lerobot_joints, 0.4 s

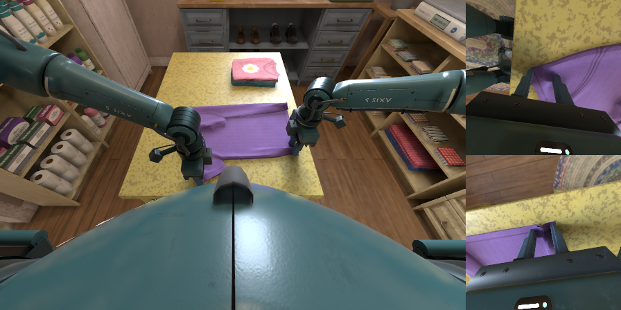R joints 92 44 -114 102 -94 67 -34, 448 -204 815, 1 0 -100, -100 -5 -1, 30. L joints 100 27 -126 119 -97 59 3, 345 100 815, 0 0 -100, 100 4 0, 40. Torso joints 366. Base. Head 0 56. Camera 100 0 1282, 56 0 -83, 0 -100 0
{"right_j1.pos": 91.6, "right_j2.pos": 43.7, "right_j3.pos": -114.2, "right_j4.pos": 102.1, "right_j5.pos": -94.2, "right_j6.pos": 67.0, "right_j7.pos": -34.1, "right_grip.pos": 28, "left_j1.pos": 100.4, "left_j2.pos": 26.9, "left_j3.pos": -125.7, "left_j4.pos": 119.0, "left_j5.pos": -96.9, "left_j6.pos": 58.5, "left_j7.pos": 3.4, "left_grip.pos": 37, "t1.pos": 366.3, "forward.pos": 0.0, "left.pos": 0.0, "turn_left.pos": 0.0, "pan.pos": 0.1, "tilt.pos": 56.1}

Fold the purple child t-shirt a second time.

{"right_j1.pos": 91.4, "right_j2.pos": 43.8, "right_j3.pos": -114.3, "right_j4.pos": 101.9, "right_j5.pos": -94.3, "right_j6.pos": 66.9, "right_j7.pos": -34.3, "right_grip.pos": 37, "left_j1.pos": 100.2, "left_j2.pos": 26.8, "left_j3.pos": -125.8, "left_j4.pos": 118.8, "left_j5.pos": -96.9, "left_j6.pos": 58.4, "left_j7.pos": 3.3, "left_grip.pos": 37, "t1.pos": 366.0, "forward.pos": 0.0, "left.pos": 0.0, "turn_left.pos": 0.0, "pan.pos": 0.1, "tilt.pos": 56.1}
